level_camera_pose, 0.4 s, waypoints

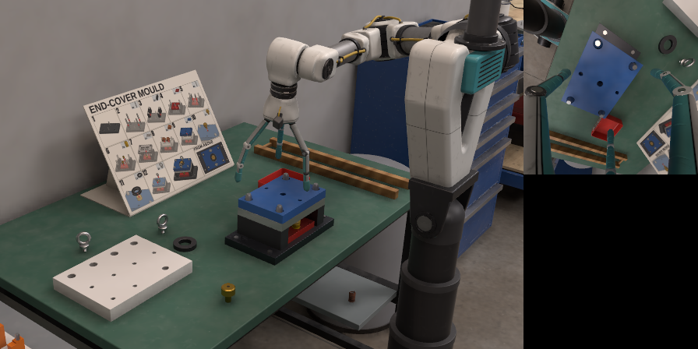R 50 723 1572, -6 99 8, -80 -10 59, 171, tips 0 -92 200, 80 46 200, -80 46 200. Base. Camera 1735, 1 42 91, 100 -3 0
R512681643494599508420490559171t500500500i500500500m500500500 B500500500

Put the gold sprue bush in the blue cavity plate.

R505677621496600506420494560133t500521500i482490500m518489500
